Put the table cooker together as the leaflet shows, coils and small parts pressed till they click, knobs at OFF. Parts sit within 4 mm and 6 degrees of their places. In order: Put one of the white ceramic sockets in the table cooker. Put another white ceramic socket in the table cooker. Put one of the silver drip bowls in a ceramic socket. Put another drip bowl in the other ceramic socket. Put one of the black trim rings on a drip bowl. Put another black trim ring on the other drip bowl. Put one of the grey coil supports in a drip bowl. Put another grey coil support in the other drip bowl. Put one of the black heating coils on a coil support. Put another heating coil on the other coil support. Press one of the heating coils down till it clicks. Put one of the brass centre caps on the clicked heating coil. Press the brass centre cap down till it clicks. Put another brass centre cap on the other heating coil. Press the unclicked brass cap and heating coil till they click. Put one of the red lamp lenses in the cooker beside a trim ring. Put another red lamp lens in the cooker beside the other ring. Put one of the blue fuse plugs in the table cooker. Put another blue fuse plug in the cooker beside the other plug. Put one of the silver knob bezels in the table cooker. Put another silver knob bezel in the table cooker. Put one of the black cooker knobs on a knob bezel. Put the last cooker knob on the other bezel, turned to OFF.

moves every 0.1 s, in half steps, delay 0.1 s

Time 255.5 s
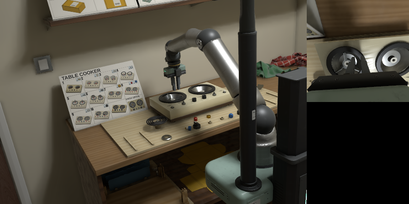C521 R519648662500600501590499543016e554570581

B499440501
B498438500
B499438500
B499440500
B499444500
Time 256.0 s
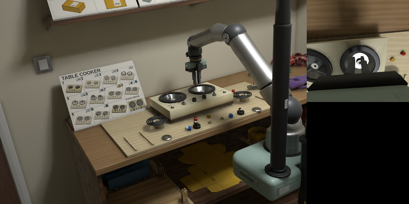C521 R547648676500600501590500543016e579570593

B500451501
B499460501
B499470500
B500482500
B500493500
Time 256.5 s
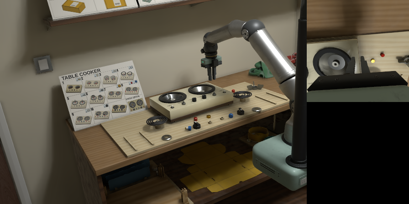C521 R569648686500600500590500544016e603570604

hold
hold
hold
hold
R515494504
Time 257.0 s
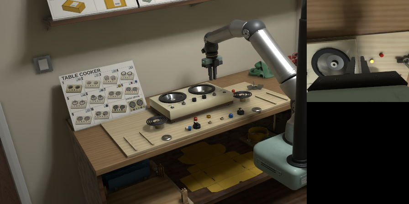C521 R568648686500600501590500544016e603570604

R533488510500504500506
R560494518500512500500
R582508524500520500500
R597514528500526500500
R600518529500530500500
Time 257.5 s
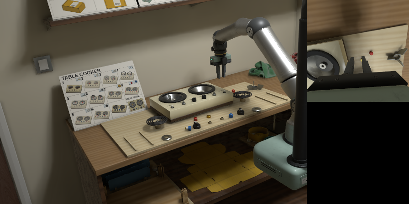C521 R587649691500600501595499530022e610568606

R600522529500532500500
R600522529500532500500
R600522529500532500500
R600524529500532500500
R597522528500530500500
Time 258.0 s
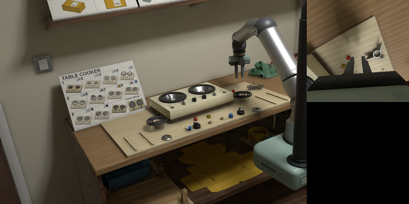C521 R615655699500600500600500500022e619570612

R589520525500526500500
R570516520500516500500
R546510515502506499500
R522506506502502499500
hold
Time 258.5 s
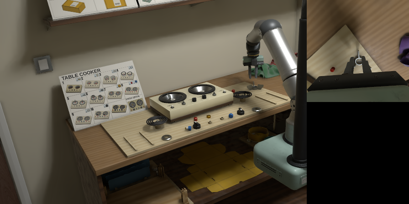C521 R631659703500600501599500486022e625574616

R500500500
hold
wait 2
R500510500
R502522499
R502530499
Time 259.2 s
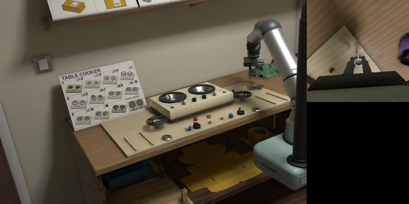C521 R631661703500600501599500486022e625574617

R500532500
R500528500
R500522500
R500512500
hold
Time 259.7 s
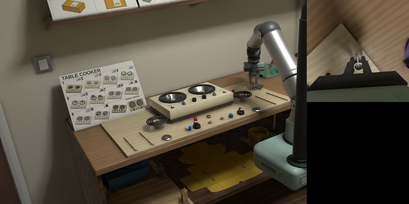C521 R631668703500600501599500486022e625576618

hold
R500500500500500500478
hold
hold
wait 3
R497484499
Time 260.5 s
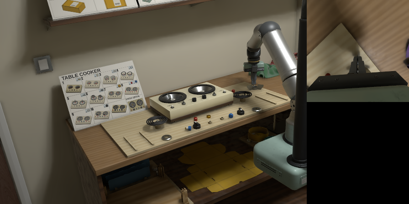C521 R631668703500600501599500486002e625576618

R489468496
R463458485500496500500
R434458478500492500500
R416462471500486500500
R410468469498482501500
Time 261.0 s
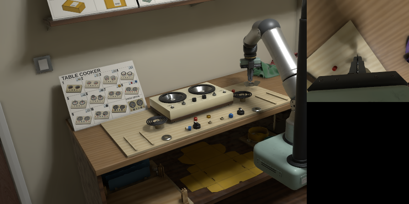C521 R621658700500600501600500491002e620570612

R408472468497480499500
R406474469500478500500
R405474467500478500500
R405474467500480500500
R405478467500480500500
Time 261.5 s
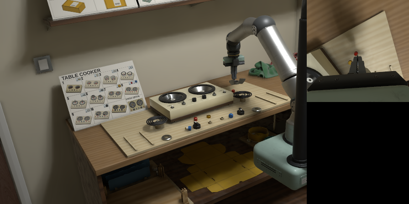C521 R595651691500600501599499511002e612567605

R406476469498480501500
R406474469498480501500
R406478469500478500500
R407478466500478500500
R408478468500480500500
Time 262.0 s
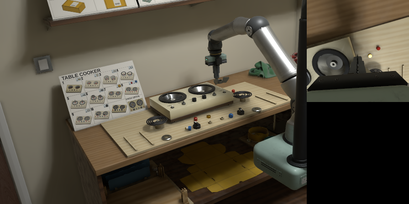C521 R568644682500600501595499531002e603567601

R409486470500482500500
R416494471498486501500e460518493
R439506478498492501500
R464514487500496500500
R485510496
